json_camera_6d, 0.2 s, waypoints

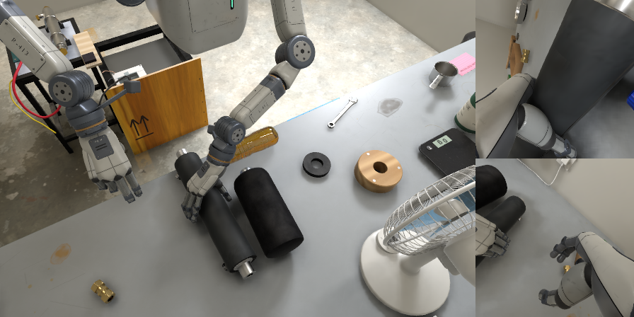R -239 50 703, 0 56 83, 48 73 -49, 55, tips 15 11 125, 24 82 125, 6 82 125, -10 40 66, -21 39 60. L -77 128 869, 21 84 50, 90 -37 25, 96, tips 15 10 124, 21 -102 125, 4 -100 125, -12 -100 122, -28 -101 104. Camera 815, 0 -56 -83
{"right": {"position": [-0.239, 0.050, 0.703], "rotation": [0.877, -0.401, 0.267, 0.481, 0.728, -0.489], "gripper": 0.055, "thumb": [0.015, 0.011, 0.125], "index": [0.024, 0.082, 0.125], "middle": [0.006, 0.082, 0.125], "ring": [-0.010, 0.040, 0.066], "little": [-0.021, 0.039, 0.060]}, "left": {"position": [-0.077, 0.128, 0.869], "rotation": [-0.392, -0.395, 0.831, 0.895, -0.372, 0.245], "gripper": 0.096, "thumb": [0.015, 0.010, 0.124], "index": [0.021, -0.102, 0.125], "middle": [0.004, -0.100, 0.125], "ring": [-0.012, -0.100, 0.122], "little": [-0.028, -0.101, 0.104]}}

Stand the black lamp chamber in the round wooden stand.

{"right": {"position": [-0.239, 0.050, 0.702], "rotation": [0.877, -0.401, 0.266, 0.481, 0.728, -0.488], "gripper": 0.056, "thumb": [0.015, 0.011, 0.125], "index": [0.024, 0.082, 0.125], "middle": [0.006, 0.082, 0.125], "ring": [-0.010, 0.040, 0.066], "little": [-0.021, 0.039, 0.060]}, "left": {"position": [-0.074, 0.130, 0.872], "rotation": [-0.390, -0.393, 0.833, 0.894, -0.377, 0.241], "gripper": 0.080, "thumb": [0.015, 0.008, 0.124], "index": [0.021, -0.101, 0.125], "middle": [0.004, -0.095, 0.125], "ring": [-0.012, -0.095, 0.122], "little": [-0.028, -0.096, 0.106]}}
